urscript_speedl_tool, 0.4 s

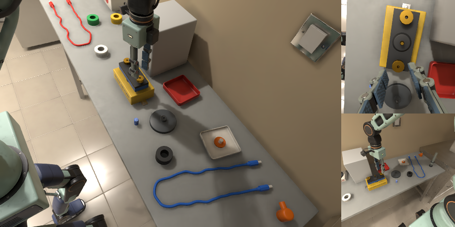R -32 522 532, 0 100 0, 56 0 83, 42. Base. Camera 675, 11 82 56, 99 -14 0

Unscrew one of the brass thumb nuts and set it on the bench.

speedl(in_tool([0.002, 0.002, 0.048, 0.00, 0.00, 0.00]), a=5)
rq_move(177)
set_base([0.000, 0.000, 0.000])
